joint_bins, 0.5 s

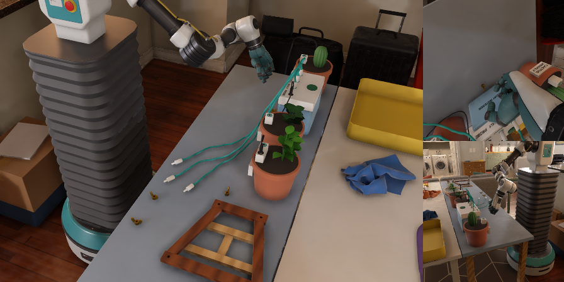R joints -9 51 90 23 -89 -15, 239 -600 918, -65 -53 -55, 69 -10 -72, 15, tips 18 26 106, 18 68 107, 7 44 74, -10 40 66, -22 39 60. Torso joints 451. Base. Camera -1240 -963 1844, 72 28 -63, 38 -93 2

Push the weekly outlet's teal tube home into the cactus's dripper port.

130 133 128 162 116 110 38 128 128 128 128 128 128 128 128 128 128 128 128 128 128 128 128 128 128 128
